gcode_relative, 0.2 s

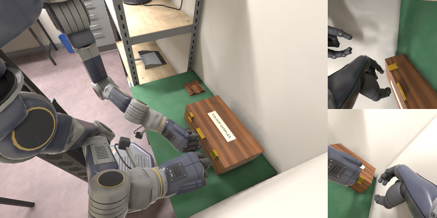R 394 -260 224, 41 9 -91, 89 20 42, 32, tips 15 23 125, 24 70 125, 7 71 126, -10 41 66, -22 39 59. L 444 -138 148, 85 18 -50, -21 98 0, 26, tips 15 -18 125, 15 -76 125, 6 -43 75, -10 -40 66, -21 -39 60. Base. Camera 305 -369 656, 7 61 -79, 99 -15 -3

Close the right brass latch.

T1 G91 G1 X0.0 Y0.4 Z0.1 A0.0 B0.0 C0.0 S32.6
T2 G91 G1 X-11.8 Y19.7 Z24.0 A0.0 B0.0 C0.0 S31.2
T2 M100 (thumb) -0.1 1.3 0.0
T2 M100 (index) 0.0 -1.9 0.0
